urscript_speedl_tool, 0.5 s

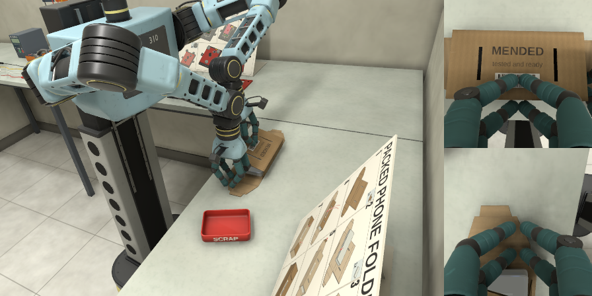R -27 555 688, -2 100 -4, -90 0 44, 3, tips 19 -10 131, 19 10 131, -19 10 131, -19 -10 131. L 26 515 805, 21 97 -10, -43 0 -90, 0, tips 19 8 130, 19 -8 130, -19 -7 130, -19 8 130. Base. Camera 572, -5 55 83, 100 10 0

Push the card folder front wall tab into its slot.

speedl(in_tool([0.000, 0.000, 0.000, 0.00, 0.00, 0.00]), a=5) # right
rq_move(246) # right
set_thumb([0.000, 0.000, 0.000]) # right
set_index([0.000, 0.000, 0.000]) # right
set_middle([0.000, 0.000, 0.000]) # right
set_ring([0.000, 0.000, 0.000]) # right
speedl(in_tool([-0.010, 0.000, 0.013, 0.00, 0.11, 0.00]), a=5) # left
rq_move(245) # left
set_thumb([0.000, 0.010, 0.006]) # left
set_index([0.000, -0.015, 0.007]) # left
set_middle([0.000, -0.017, 0.009]) # left
set_ring([0.000, 0.015, 0.008]) # left
set_base([0.000, 0.000, 0.000])
